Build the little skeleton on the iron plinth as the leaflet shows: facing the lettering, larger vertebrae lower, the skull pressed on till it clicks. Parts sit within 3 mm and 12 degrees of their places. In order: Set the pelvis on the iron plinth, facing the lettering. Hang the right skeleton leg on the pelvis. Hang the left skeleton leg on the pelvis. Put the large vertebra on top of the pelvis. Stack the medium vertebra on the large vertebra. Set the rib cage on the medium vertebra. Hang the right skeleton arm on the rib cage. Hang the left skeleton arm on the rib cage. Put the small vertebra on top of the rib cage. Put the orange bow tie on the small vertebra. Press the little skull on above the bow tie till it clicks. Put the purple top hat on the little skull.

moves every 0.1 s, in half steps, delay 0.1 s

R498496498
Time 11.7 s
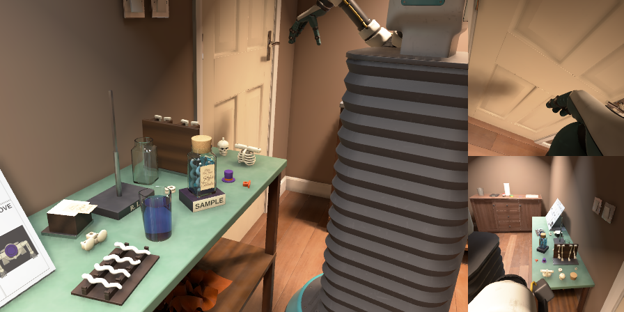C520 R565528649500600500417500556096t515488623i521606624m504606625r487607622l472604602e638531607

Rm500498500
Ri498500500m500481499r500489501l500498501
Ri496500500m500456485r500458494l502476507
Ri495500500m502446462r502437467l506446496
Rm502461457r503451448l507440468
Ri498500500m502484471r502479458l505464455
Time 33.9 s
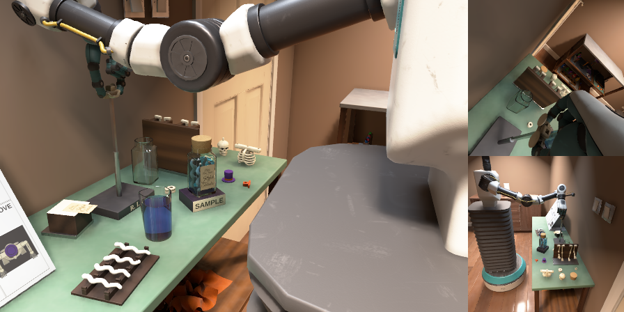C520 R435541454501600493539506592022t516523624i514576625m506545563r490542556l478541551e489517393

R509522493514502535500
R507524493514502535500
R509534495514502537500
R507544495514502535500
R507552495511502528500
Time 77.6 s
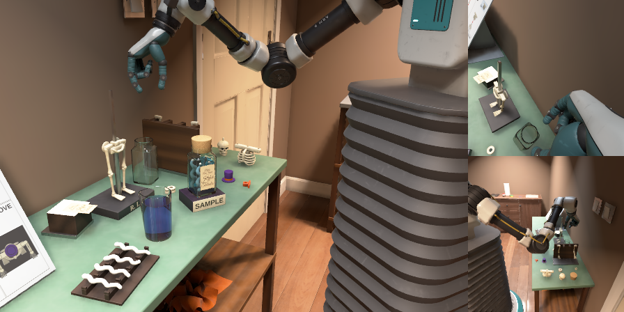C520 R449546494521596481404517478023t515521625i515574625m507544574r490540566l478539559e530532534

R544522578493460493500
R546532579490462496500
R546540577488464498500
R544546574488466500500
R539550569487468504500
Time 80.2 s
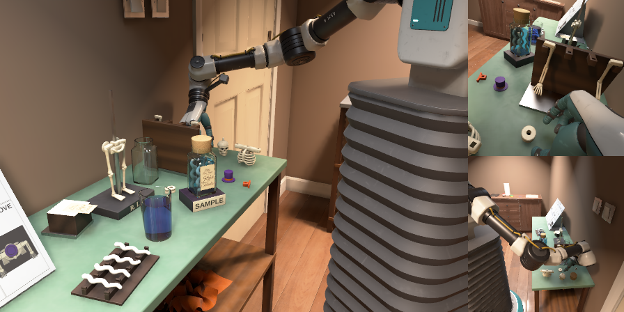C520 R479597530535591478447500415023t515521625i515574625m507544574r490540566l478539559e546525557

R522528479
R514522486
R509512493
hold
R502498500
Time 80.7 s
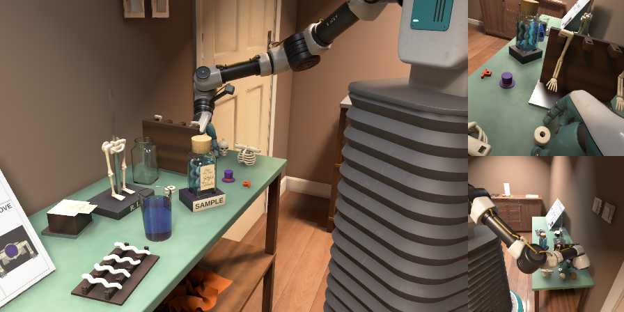C520 R482604526535591478447499415023t515521625i515574625m507544574r490540566l478539559e549528556

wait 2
Rt500506500i500495500
hold
Rt500506500i500495500
Rt499505500i499495500
Rt499505500i500495500
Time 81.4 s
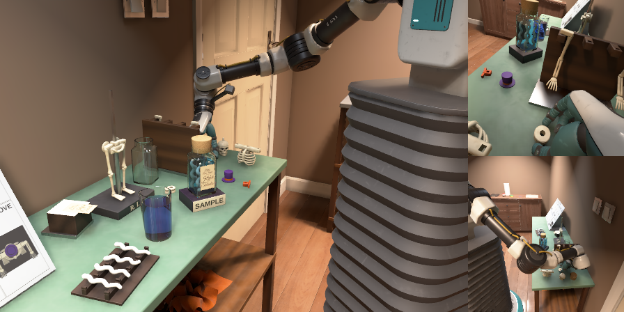C520 R482604526534591478447500415015t516526625i516569626m507544574r490540566l478539559e549528556

Rt499505500i500494500
Rt500503499i501496499
Rt500508498i501492498m500500498r500500498l501500498
Rt500510497i501491497m500500497r500500497
Rt500507498i501495498m500500497r500500497l501500497
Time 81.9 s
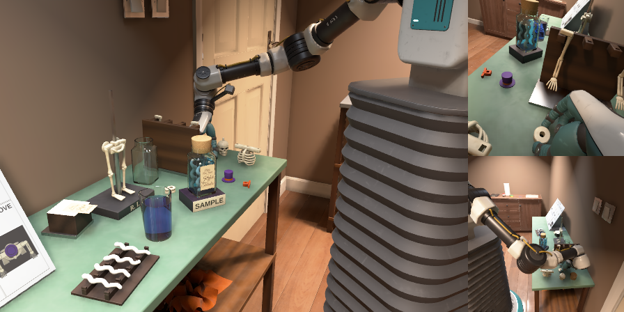C520 R482604526534591478447500415011t516528625i515565626m507544572r490540564l479539558e549528556

R502486498t500504499i501497499m500500497r500500497
R500466500502502500500m500500497l500501498
R499444506i500496499m500500497r500501498
R496426513l500501499
R490408521502498500500
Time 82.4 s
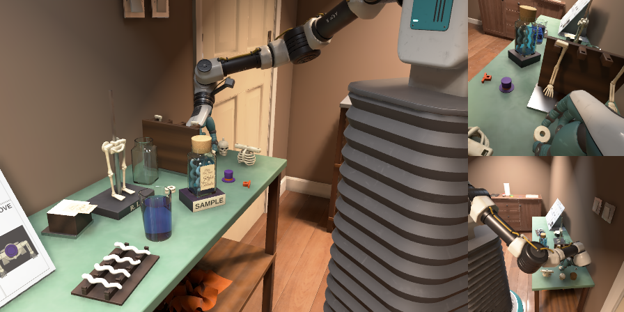C520 R482595528534592479447500415012t516528625i515566625m507544568r490541561l479540555e549520562

R484394522
R484384509505496497500
R487382492504496490500
R492390462506496487500
R496406430509498483500
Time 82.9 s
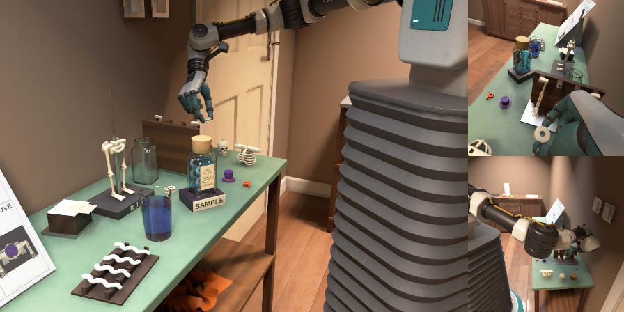C520 R478572529538591482449504414012t516528625i515566625m507544568r490541560l479540555e545501567

R489428409511504486500
R470446400509512493500
R450452402510520502500
R436452408507526507500
R429448415504530511500
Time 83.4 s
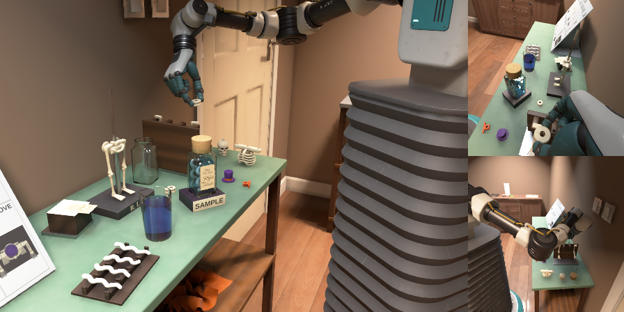C520 R469555506541590486441514421012t516528625i515566625m507544568r490541560l479540555e539515558

R427444419500532512500
R428440423498532512500
R429436427496532510500t500506498i500495499
R431434428494532509500t500507498i501494499m500500499r499501499l500500499
R433432426492532509500i501493498m500500498r499501498
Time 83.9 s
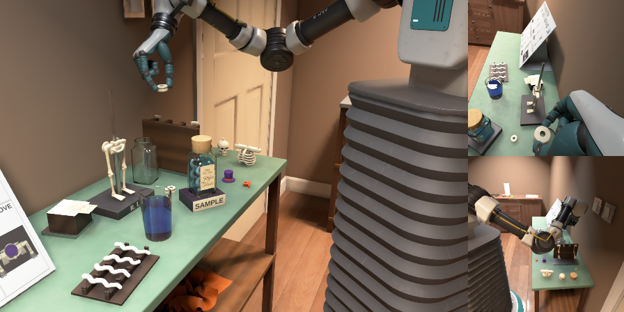C520 R451541487528593474421507439011t516529624i515566625m507544567r490541560l479540555e526527535

R438436425492530509500t500507498i501491498m500500497r500501498l500501498
R440440421493528507500t500508498r500501497l500501498
R450458423493524505500m500501498l500501498
R460480424493520503500
R476504439496514501500
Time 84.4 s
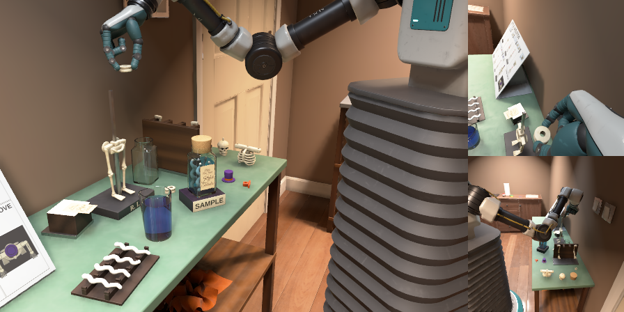C520 R437530468517592464409501458011t516529624i515565625m507545564r490542557l478542552e517528510

R488516453
R497518471t501506499i501494499
Rt500504499i500496499m499499501r500500501l501499501
Ri501496499m499499503r500499502l501499502
Rr500499503
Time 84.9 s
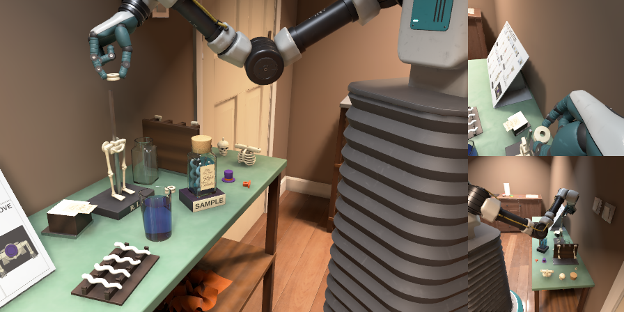C520 R434533462516591462408500461012t516528624i515566625m506544565r490542558l479541553e517530503

Rm500500502l500499502
R503496496
R504498487500500502500
R504502476
R505506470502500502500
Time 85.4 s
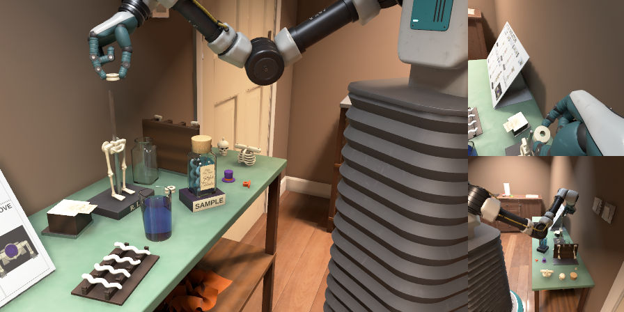C520 R435534460515591462408499461012t516528624i515566625m506544567r490541560l478540554e517530502

R505508470502500502500
R504510478
R504512489
R501508496
R500504500
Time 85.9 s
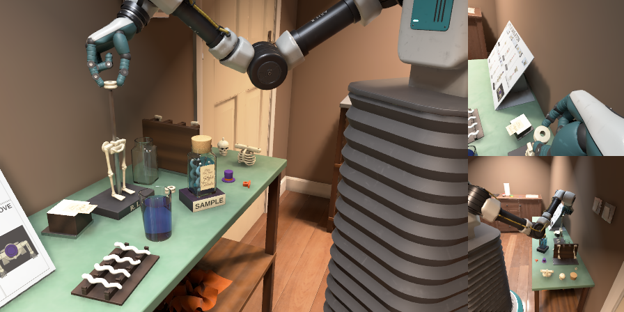C520 R435537456515592463408499461012t516528624i515566625m506544567r490541560l478540554e518532498

R500502498
R500504498
R502504498
R504504499
hold
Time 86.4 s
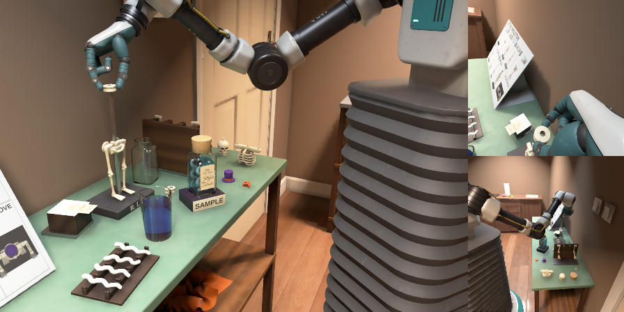C520 R434538455515592463408499461012t516528624i515566625m506544567r490541560l478540554e519532498

hold
hold
R504506499
R504518499
R504532501t501504499m500500501
R502542500
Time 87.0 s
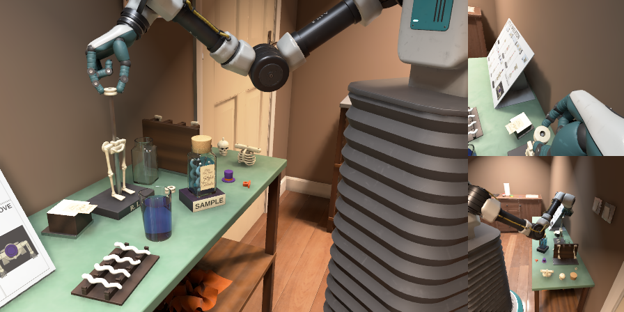C520 R435542455515592463408499461012t516528624i515566625m506544567r490541560l478540554e520534498

R502550498
R502554498
R502556498
R504556501
R504552499
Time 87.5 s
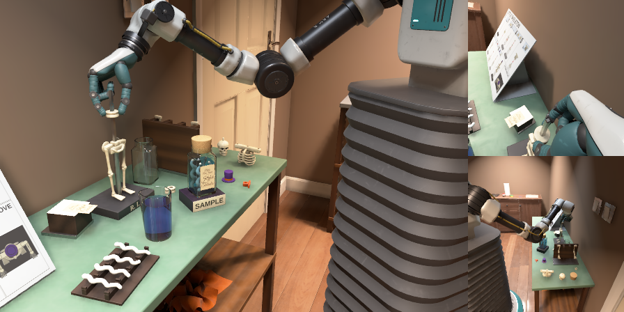C520 R434555455515592463408499461012t516528624i515566625m506544567r490541560l478540554e524538499

R502548500
R502540498
R502528500
R504514499
hold
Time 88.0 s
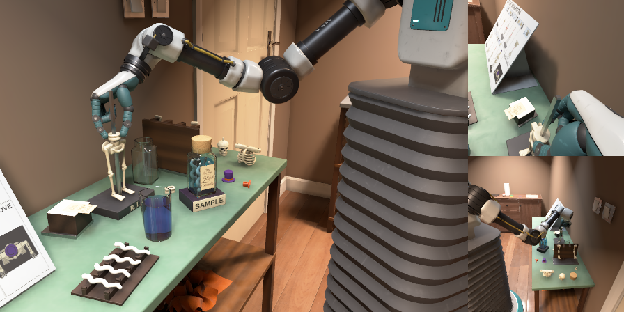C520 R434565456515592463408499461012t516528624i515566625m506544567r490541560l478540554e526541499

hold
hold
hold
hold
Rt500502500i500498500
Rt500499500i500500501
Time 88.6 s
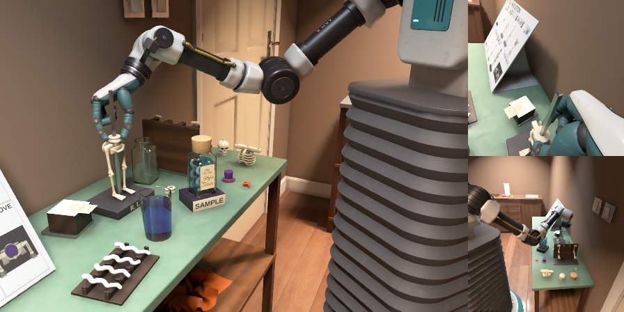C520 R434566456515592463408499461012t516528624i515567626m506544567r490541560l478540554e526541499

Rt500498500i500502500
Rt500496500i500504500
R502496498t500494500i500506499m500500502r500500502l500500501
Rt499495500r500499503l500500502
Rm500500505r500499504l500500503
Rt499498500r500499503
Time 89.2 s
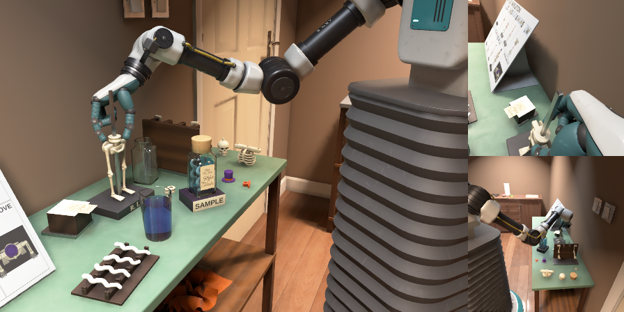C520 R434566455515592463408499461022t516522624i515573625m506544569r490541562l478540556e526541499

R501492504m500500504r500500502
R498488510r500500502l501500501
R493484517
R492480525l501500501
R491478529
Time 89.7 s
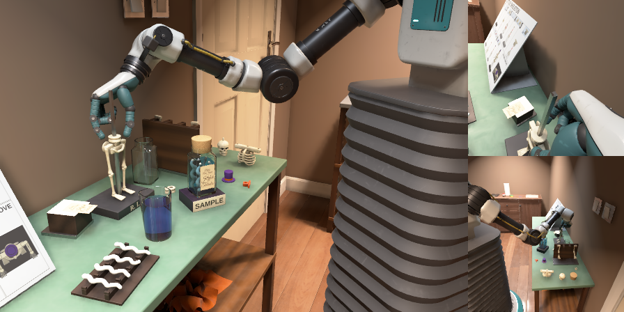C520 R433564458515592463408499461023t515520624i515574625m506544574r490540566l479540558e525539501

R491476529l500499501
R492480521
hold
R502494502
hold
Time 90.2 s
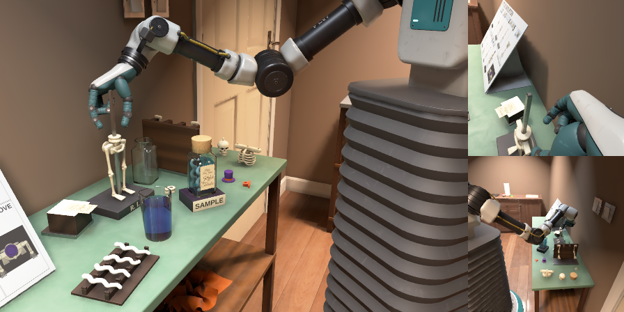C520 R431561463515592463408499461023t515520624i515574625m506544574r490540566l479539559e523537504

hold
R505492505504496503500t500502500i500499500
R512488510509492506500t500506499i500495499m500500498r500500498l500500499
R524484524514488511500t500501500i500499500m500500501r499500500l501500500
R540484537516486513500t500504500i500496500m500500499r500500499l500500499
R560492551517482517500t500500501i500501500m500500501r500500501l500500501
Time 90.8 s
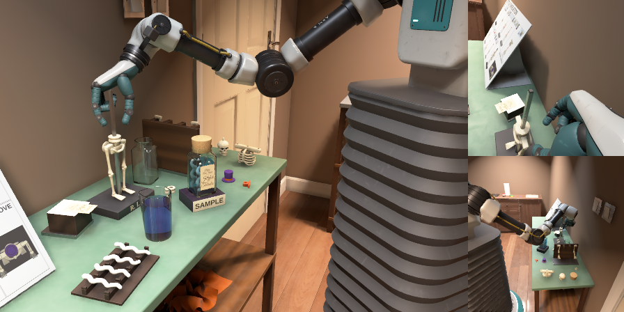C520 R433560465513594468410498457018t515524624i515571625m506544573r490540565l479539559e524538506

R576506555521480518500t500505499i500496499m500500499r500500499l500500499
R588528545523478518500t500501500i500499500m500500501r500500501l500500501
R590546529526478516500t500498500i500500501
R585564510528478517500
R576574495528480515500
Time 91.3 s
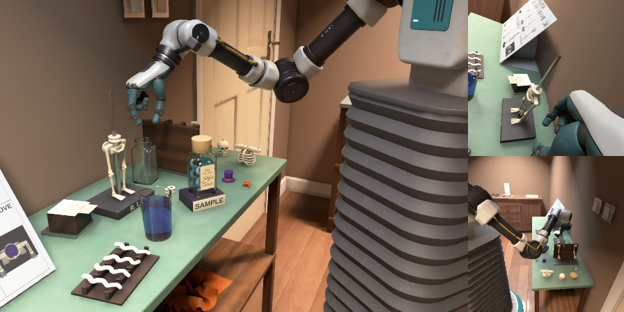C520 R452566478501599489420494440017t515525624i516570625m506543574r490540566l478539560e542548525

R562580482528482515500
R548580478526482515500
R534576477522484514500
R521566481518486513500
R511554486512490510500
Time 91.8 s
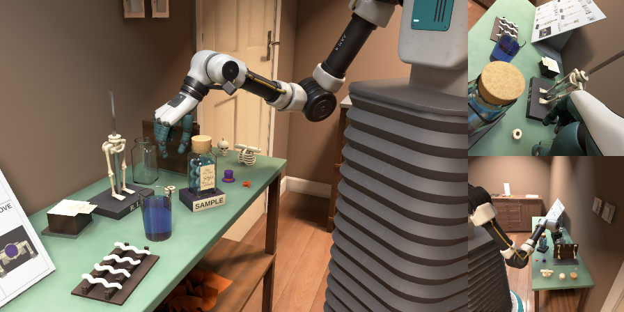C520 R463583475490599508429498429018t515524624i516570626m506543574r490540566l478539560e555557517

R504540490507494505500
R501520494504498503500
R501506496
hold
hold
